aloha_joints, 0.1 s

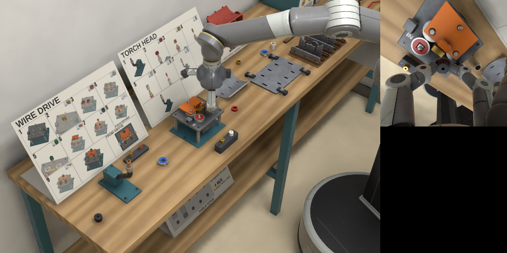R joints 3 61 -43 68 17 77 52, 676 -309 979, -2 -4 -100, -48 -87 5, 21, tips 0 -24 175, 30 120 161, 0 20 177, -30 119 162. Torso joints 838. Base. Camera 1447 955 2221, -35 -65 -68, -88 48 0
[0.047, 1.062, -0.759, 1.188, 0.288, 1.345, 0.899, 0.13, 0.000, -0.024, 0.175, 0.030, 0.120, 0.161, 0.000, 0.020, 0.177, -0.030, 0.119, 0.162, 0.838, 0.000, 0.000, 0.000]

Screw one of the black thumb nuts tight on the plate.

[0.043, 1.066, -0.770, 1.184, 0.294, 1.355, 0.936, 0.03, 0.000, -0.005, 0.167, 0.030, 0.112, 0.167, 0.000, -0.008, 0.164, -0.030, 0.111, 0.168, 0.838, 0.000, 0.000, 0.000]
